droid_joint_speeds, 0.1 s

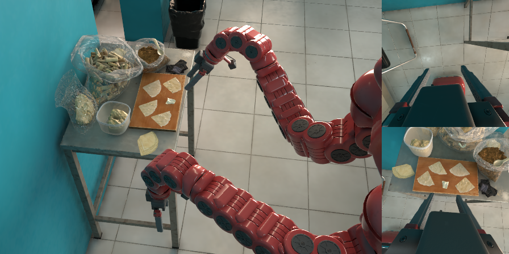R joints 5 22 31 15 53 -36 -31, 657 -499 840, 53 1 -84, 2 -100 0, 56. L joints 16 32 -23 1 4 -32 30, 668 -12 722, 0 0 -100, 0 -100 0, 80. Torso joints 472. Camera 464 695 1989, 10 -64 -76, -99 -15 -1

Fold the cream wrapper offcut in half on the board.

[0.05, 0.00, -0.02, 0.01, 0.01, 0.00, 0.02, 0.01, 0.00, 0.00, 0.00, 0.00, 0.00, 0.00, 0.00, 0.00, 0.000]
